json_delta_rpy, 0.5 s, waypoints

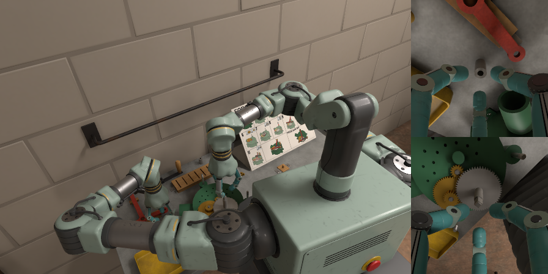R 335 124 198, 0 1 -100, -93 -36 0, 29, tips 0 -23 146, 20 11 146, -20 11 146. L 425 351 59, 0 0 -100, 99 -14 0, 32, tips 0 24 146, 21 -12 147, -21 -12 146. Base. Camera -255 320 876, 78 -20 -59, -32 -94 -10

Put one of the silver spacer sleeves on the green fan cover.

{"right": {"position": {"x": 0.6, "y": 0.2, "z": 0.7}, "grip": 0.20, "thumb": {"thumb_x": 0.0, "thumb_y": -0.1, "thumb_z": 0.0}, "index": {"index_x": 0.3, "index_y": -0.3, "index_z": 0.0}, "middle": {"middle_x": -0.1, "middle_y": 0.1, "middle_z": 0.0}}, "left": {"position": {"x": 0.8, "y": -0.6, "z": -31.8}, "rotation": {"roll": 0.0, "pitch": -0.2, "yaw": 0.0}, "thumb": {"thumb_x": 0.0, "thumb_y": 0.5, "thumb_z": -0.1}, "index": {"index_x": -0.2, "index_y": 0.3, "index_z": 0.0}, "middle": {"middle_x": -0.1, "middle_y": 0.0, "middle_z": 0.0}}}
